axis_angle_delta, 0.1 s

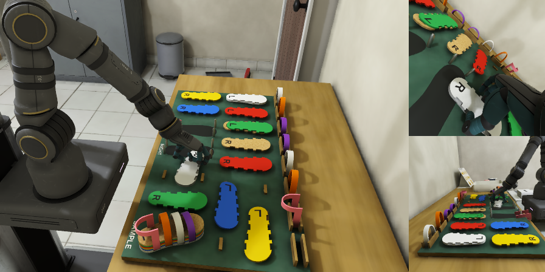R 387 111 25, 0 0 -100, 98 -22 0, 31, tips 13 9 91, 13 69 91, 5 37 62. Base. Camera 488 -570 650, -8 79 -61, 99 10 1

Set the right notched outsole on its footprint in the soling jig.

position: 0.0 -0.1 -0.6; rotation: 0.47 -0.88 0.00 0.1; gripper: 3.1; thumb: 0.0 0.0 0.0; index: 0.0 -0.1 0.0; middle: 0.0 0.0 -0.1
base: 0.0 0.0 0.0
